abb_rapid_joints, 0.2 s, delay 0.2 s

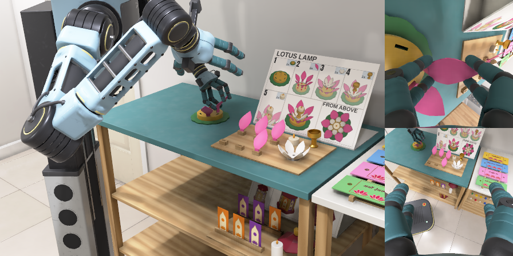R joints -13 56 46 127 -59 94 -133, 344 -272 459, 25 78 -57, 96 -27 5, 112, tips 19 -66 131, 19 66 131, -19 66 131, -19 -66 131. L joints -1 91 -68 75 23 42 -140, 311 538 80, 56 -39 -73, 60 -41 68, 45, tips 19 31 131, 19 -31 131, -19 -31 131, -19 31 131. Torso joints 836. Base. Camera 436 -1296 739, -12 91 -38, 99 11 -6
T_ROB_R: MoveAbsJ [-13.0,55.8,46.2,127.4,-59.3,93.9,-132.9], vmax, fine, tool0;
T_ROB_R: g_MoveTo 111.7;
T_ROB_R: Set_thumb [18.6,-65.8,131.2];
T_ROB_R: Set_index [18.6,65.7,131.2];
T_ROB_R: Set_middle [-18.6,65.7,131.2];
T_ROB_R: Set_ring [-18.6,-65.7,131.2];
T_ROB_L: MoveAbsJ [-0.5,91.5,-67.9,75.1,22.9,41.9,-139.6], vmax, fine, tool0;
T_ROB_L: g_MoveTo 45.3;
T_ROB_L: Set_thumb [19.0,30.7,130.6];
T_ROB_L: Set_index [18.6,-30.8,130.7];
T_ROB_L: Set_middle [-18.6,-31.1,130.6];
T_ROB_L: Set_ring [-18.6,31.2,131.2];
Set_torso [836.3];
Set_base [0.0,0.0,0.0];

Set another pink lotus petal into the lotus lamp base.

T_ROB_L: MoveAbsJ [-0.3,89.7,-67.5,73.4,20.1,41.7,-138.1], vmax, fine, tool0;
T_ROB_L: g_MoveTo 30.7;
T_ROB_L: Set_thumb [18.9,28.5,130.3];
T_ROB_L: Set_index [18.6,-26.7,130.1];
T_ROB_L: Set_middle [-18.6,-26.9,130.0];
T_ROB_L: Set_ring [-18.6,27.7,130.8];
